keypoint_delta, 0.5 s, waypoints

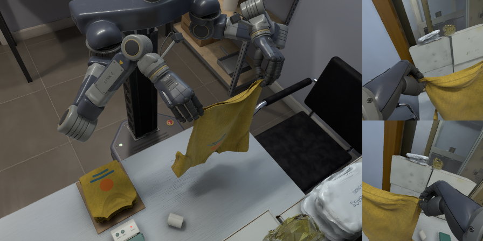R 85 623 493, 52 84 -13, 42 -39 -82, 0, tips 17 49 120, 22 60 126, 4 55 124, -12 52 122, -28 54 109. L 291 623 622, -12 84 -53, -55 39 74, 0, tips 15 -46 122, 17 -58 125, 4 -54 123, -12 -51 122, -27 -53 109. Base. Camera 1070, 6 80 59, 100 -7 0

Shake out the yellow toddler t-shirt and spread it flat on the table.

R500501499500499501500499501t502519489i498480492m501495497r500500500l500501500 L500500500t505477487i503520492m500505498r500498500l499499500 B500500500
